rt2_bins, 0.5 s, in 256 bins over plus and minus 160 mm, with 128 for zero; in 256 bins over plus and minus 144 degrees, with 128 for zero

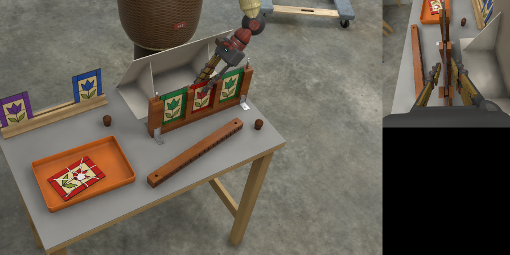R 626 -131 170, 3 -63 -78, -100 -4 -1, 30. Base. Camera 1641 -870 1354, -54 38 -75, 48 87 9

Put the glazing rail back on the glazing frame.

0 128 133 140 128 128 128 197 128 128 128
